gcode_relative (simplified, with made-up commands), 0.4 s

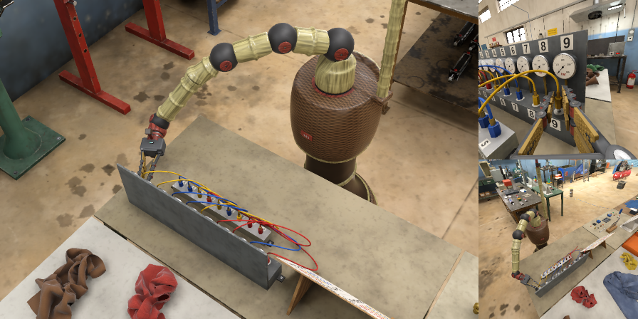R 829 -296 102, 80 59 -9, 59 -81 -2, 17. Base. Camera 1506 978 1792, -44 -48 -76, -69 72 -6

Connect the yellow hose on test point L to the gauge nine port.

G91 G1 X-1.9 Y1.2 Z-14.2 A0.0 B0.0 C0.0 S0.0
